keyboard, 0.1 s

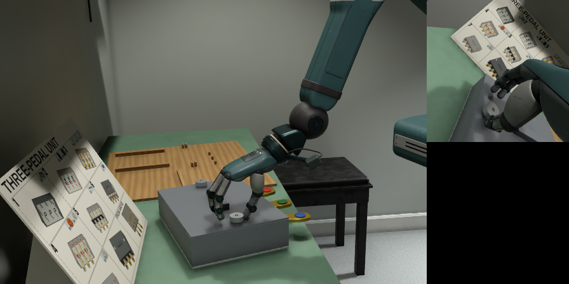R 21 387 868, -25 97 -5, -95 -26 -19, 40, tips 7 17 124, 24 72 125, 6 72 125. Base. Camera 1261, -1 27 96, 100 4 0

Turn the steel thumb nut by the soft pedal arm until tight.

> a6 s3 thumb 2 0 0
